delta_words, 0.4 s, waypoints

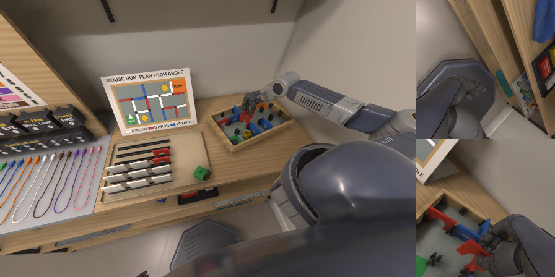R 198 466 526, 0 100 0, -41 0 91, 3, tips 15 38 125, 24 57 125, 6 54 126, -9 40 63, -21 39 57. L -257 780 -120, 87 14 47, 31 -90 -30, 96, tips 15 12 123, 21 -106 124, 4 -106 125, -13 -107 122, -28 -104 102. Base. Head -25 52. Camera 1465, 0 79 61, 100 0 0

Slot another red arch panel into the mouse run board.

R right 135 down 3 away 52 ccw 3 close 3t499505498i500499500m500497499r500500501l500500500 L up 1 tipaway 0 B500500500
